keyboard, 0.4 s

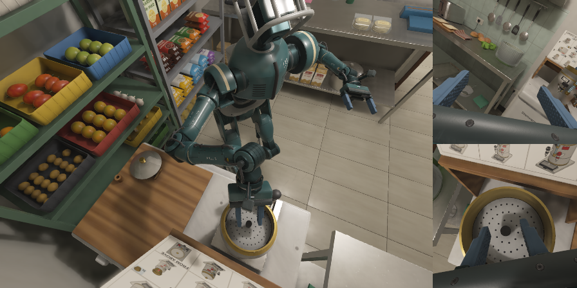R 61 591 108, 2 83 -55, -100 -2 -7, 48. L 589 655 570, -3 7 -100, -97 -25 2, 110. Base. Camera 863, -5 84 53, 100 6 0

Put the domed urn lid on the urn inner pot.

R> a50 r40 w42 k1 e10
